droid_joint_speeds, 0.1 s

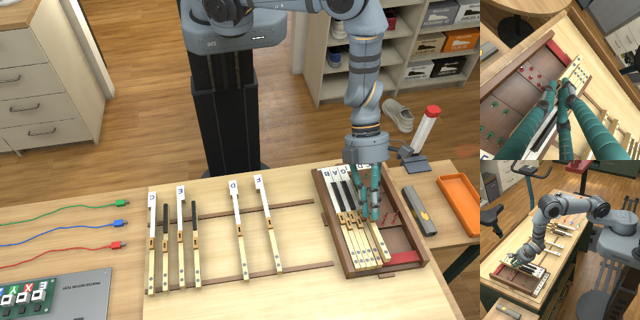R joints -12 -38 68 103 69 -37 89, 617 313 106, 61 3 -79, 80 -2 61, 15. Torso joints 961. Camera 1039 -20 893, -64 3 -77, 13 99 -7

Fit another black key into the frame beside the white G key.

[0.01, -0.02, 0.07, -0.04, -0.02, -0.02, 0.06, 0.91, 0.000]
